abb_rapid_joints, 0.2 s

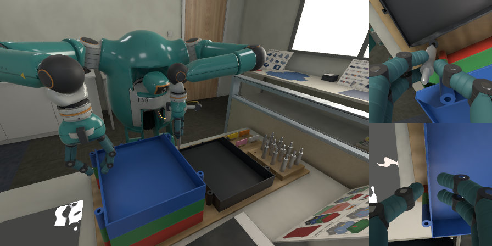R joints 91 63 -69 91 95 -87 -50, 524 -222 201, -1 6 -100, -13 99 6, 16, tips 0 -17 145, 12 16 147, -12 16 147. L joints 97 45 -80 119 -89 84 71, 352 54 151, -5 3 -100, 92 -38 -6, 5, tips 0 11 145, 12 -10 146, -12 -11 146. Torso joints 460. Base. Camera 929 -142 516, -83 32 -46, 35 94 2
T_ROB_R: MoveAbsJ [90.9,63.3,-68.9,91.0,95.4,-87.4,-49.7], vmax, fine, tool0;
T_ROB_R: g_MoveTo 15.6;
T_ROB_R: Set_thumb [0.0,-16.8,145.4];
T_ROB_R: Set_index [11.5,15.9,146.9];
T_ROB_R: Set_middle [-11.5,15.9,146.9];
T_ROB_L: MoveAbsJ [97.2,45.3,-79.7,118.6,-89.5,83.7,71.2], vmax, fine, tool0;
T_ROB_L: g_MoveTo 5.1;
T_ROB_L: Set_thumb [0.0,11.4,144.9];
T_ROB_L: Set_index [11.5,-10.3,145.8];
T_ROB_L: Set_middle [-11.5,-11.2,146.3];
Set_torso [459.8];
Set_base [0.0,0.0,0.0];

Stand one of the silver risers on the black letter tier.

T_ROB_R: g_MoveTo 15.4;
T_ROB_R: Set_thumb [0.0,-17.1,145.5];
T_ROB_R: Set_index [11.5,15.6,147.0];
T_ROB_R: Set_middle [-11.5,15.6,147.0];
T_ROB_L: MoveAbsJ [95.8,45.2,-80.0,117.0,-89.6,82.7,69.3], vmax, fine, tool0;
T_ROB_L: g_MoveTo 0.0;
T_ROB_L: Set_thumb [0.0,2.5,141.0];
T_ROB_L: Set_index [11.5,-3.5,142.9];
T_ROB_L: Set_middle [-11.5,-3.2,143.3];
